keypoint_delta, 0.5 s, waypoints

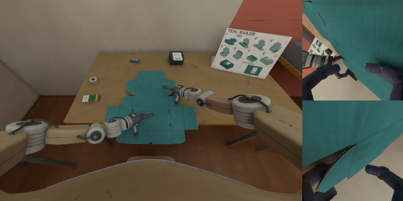R 114 598 524, -55 50 67, -77 -61 -17, 44, tips 0 -31 130, 0 30 131. L -13 590 310, 68 48 56, -69 67 27, 44, tips 0 30 130, 0 -30 131. Base. Head 0 55. Camera 632, 0 82 57, 100 0 0

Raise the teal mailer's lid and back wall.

R510464493480498489486492483t500500500i500500500 L500512499497504502503498500t500501500i500499501 B500500500
